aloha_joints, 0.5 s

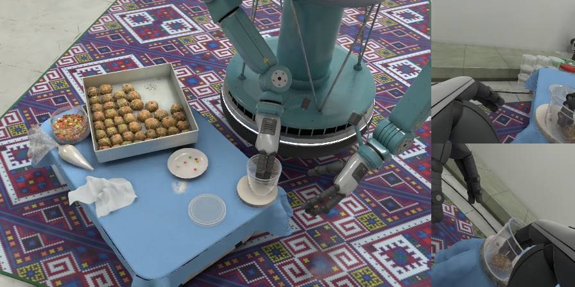R joints 23 3 -66 54 -67 -47 110, 382 -26 25, 18 1 -98, 98 5 18, 61, tips 15 9 124, 21 85 125, 4 85 125. L joints 31 18 -63 41 22 29 65, 420 88 38, 3 -76 -65, -100 -4 0, 92, tips 15 7 124, 21 -100 125, 4 -100 125. Torso joints 24. Camera 1102 39 851, -67 -18 -72, -28 96 2
[0.544, 0.306, -1.093, 0.711, 0.380, 0.507, 1.128, 0.96, 0.015, 0.007, 0.124, 0.021, -0.100, 0.125, 0.004, -0.100, 0.125, 0.403, 0.048, -1.145, 0.939, -1.174, -0.823, 1.918, 0.63, 0.015, 0.009, 0.124, 0.021, 0.085, 0.125, 0.004, 0.085, 0.125, 0.024]

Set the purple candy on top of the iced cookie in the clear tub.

[0.544, 0.306, -1.093, 0.711, 0.380, 0.507, 1.128, 0.95, 0.015, 0.007, 0.124, 0.021, -0.100, 0.125, 0.004, -0.100, 0.125, 0.420, 0.043, -1.159, 0.900, -1.220, -0.821, 1.976, 0.48, 0.015, 0.017, 0.124, 0.021, 0.078, 0.125, 0.004, 0.079, 0.125, 0.024]
